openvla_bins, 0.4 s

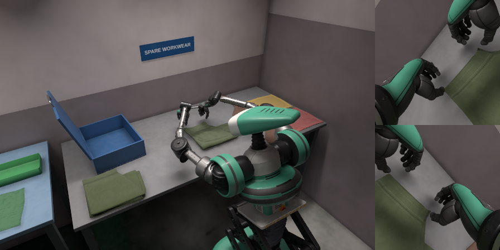R 120 -67 1785, 4 81 59, -64 -43 63, 35, tips 15 22 124, 21 72 126, 4 72 126, -12 73 122, -27 75 109. L -14 -23 1733, 0 82 58, 16 57 -80, 35, tips 14 -23 124, 21 -72 125, 4 -73 125, -12 -73 122, -28 -75 110. Base. Camera 1003, -4 -84 -55

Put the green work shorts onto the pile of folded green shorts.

133 120 122 130 129 130 96 128 127 129 128 128 128 128 128 128 128 128 128 128 128 128 127 121 119 129 127 127 96 128 128 128 128 128 128 128 128 128 128 128 128 128 128 128 128 128 128
